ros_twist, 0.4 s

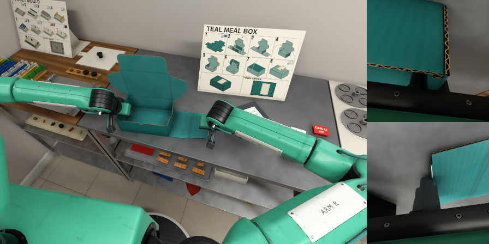R 552 -256 878, 38 9 -92, -8 99 7, 0. L 571 128 885, 45 1 -89, 0 100 1, 9. Base. Camera 103 -235 1521, 58 13 -80, 17 -99 -3

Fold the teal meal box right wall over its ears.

right_twist: {linear: {x: -0.005, y: 0.010, z: 0.012}, angular: {x: 0.41, y: -0.11, z: -0.72}}
right_gripper: {position: 0.000}
left_twist: {linear: {x: 0.000, y: 0.000, z: 0.000}, angular: {x: 0.00, y: 0.00, z: 0.00}}
left_gripper: {position: 0.007}
cmd_vel: {linear: {x: 0.000, y: 0.000}, angular: {z: 0.000}}
